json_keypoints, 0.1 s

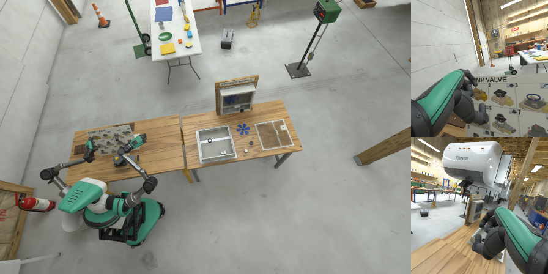R 598 -324 423, 66 -18 -73, 38 -76 53, 8, tips 18 31 106, 18 64 108, 6 44 74, -9 41 66, -21 39 60. L 587 186 271, 66 -2 -75, -57 -66 -49, 29, tips 16 -17 107, 16 -78 108, 6 -43 74, -10 -40 66, -22 -39 60. Base. Camera -25 -989 1757, 44 10 -89, 10 -99 -7
{"right": {"points": [518.4, -302.9, 510.0, 592.6, -313.3, 415.2, 603.4, -334.6, 430.2], "thumb": [17.6, 30.6, 106.5], "index": [17.7, 63.9, 107.8], "middle": [6.4, 43.8, 73.8], "ring": [-9.4, 40.5, 66.4], "little": [-21.1, 39.3, 59.7]}, "left": {"points": [508.4, 188.1, 361.7, 573.2, 169.9, 259.3, 601.3, 202.2, 283.1], "thumb": [16.3, -16.5, 106.7], "index": [16.2, -77.5, 107.8], "middle": [6.1, -43.5, 74.3], "ring": [-10.2, -39.8, 66.0], "little": [-21.7, -38.8, 59.9]}, "base": [0.0, 0.0, 0.000]}

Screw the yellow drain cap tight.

{"right": {"points": [518.1, -302.6, 510.2, 592.4, -312.9, 415.5, 603.2, -334.3, 430.5], "thumb": [17.0, 30.8, 106.0], "index": [17.0, 63.3, 108.2], "middle": [6.2, 43.2, 73.5], "ring": [-9.5, 40.6, 66.4], "little": [-20.9, 39.3, 59.7]}, "left": {"points": [512.7, 194.4, 358.4, 583.5, 181.2, 259.4, 606.5, 217.4, 283.1], "thumb": [16.2, -16.1, 106.4], "index": [16.2, -77.6, 107.8], "middle": [6.1, -43.2, 74.4], "ring": [-10.4, -40.0, 65.3], "little": [-21.4, -38.8, 60.0]}, "base": [0.2, 0.0, 0.000]}
